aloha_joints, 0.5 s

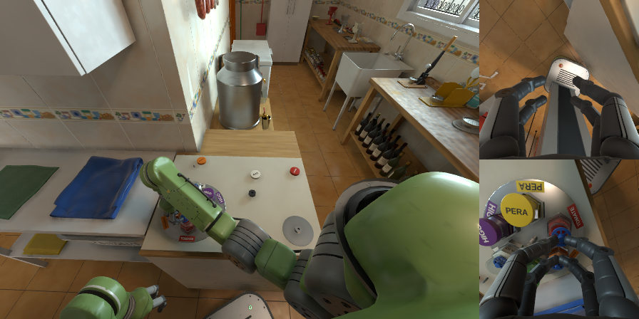R joints -29 1 59 52 120 147 25, 488 26 124, 0 0 -100, -57 82 0, 6, tips 19 -7 146, 18 16 146, -18 4 147, -18 -6 146. L joints -3 -62 55 120 119 149 -127, 243 189 98, 0 0 -100, 36 -93 0, 40, tips 18 28 147, 18 -28 146, -18 -28 146, -18 28 147. Torso joints 797. Base. Camera 103 -35 773, 61 -30 -74, -45 -89 0
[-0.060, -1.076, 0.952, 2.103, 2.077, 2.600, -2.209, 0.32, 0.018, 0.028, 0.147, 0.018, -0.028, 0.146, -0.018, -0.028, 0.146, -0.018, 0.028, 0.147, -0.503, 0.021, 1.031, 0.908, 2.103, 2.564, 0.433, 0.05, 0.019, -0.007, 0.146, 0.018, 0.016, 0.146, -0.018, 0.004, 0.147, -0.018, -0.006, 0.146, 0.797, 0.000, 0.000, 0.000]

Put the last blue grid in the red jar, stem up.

[-0.059, -1.076, 0.952, 2.103, 2.077, 2.600, -2.209, 0.31, 0.018, 0.028, 0.147, 0.018, -0.028, 0.147, -0.018, -0.028, 0.147, -0.018, 0.028, 0.147, -0.496, 0.030, 0.987, 0.926, 2.133, 2.527, 0.456, 0.00, 0.019, 0.003, 0.141, 0.018, 0.000, 0.139, -0.018, -0.013, 0.137, -0.018, 0.011, 0.138, 0.797, 0.000, 0.000, 0.000]
